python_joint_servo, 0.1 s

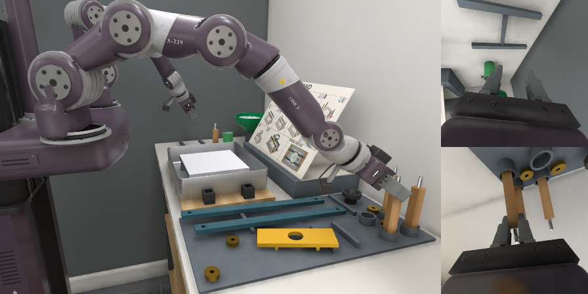R joints 15 56 29 52 -2 -12 2, 721 -364 127, 78 -20 -59, 25 97 0, 19. L joints 40 -2 80 67 -101 -1 66, 425 489 146, 45 36 -82, -16 93 33, 50. Torso joints 767. Base. Camera 192 -804 406, 26 92 -30, 96 -27 -1
right.servo_j([0.262, 0.983, 0.507, 0.910, -0.031, -0.203, 0.028])
right.gripper.move(0.019)
left.servo_j([0.697, -0.040, 1.394, 1.166, -1.769, -0.012, 1.151])
left.gripper.move(0.050)
torso.move(0.767)
base.move(0.000, 0.000, 0.000)

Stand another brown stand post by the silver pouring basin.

right.servo_j([0.263, 0.907, 0.505, 0.952, -0.042, -0.165, 0.040])
right.gripper.move(0.000)
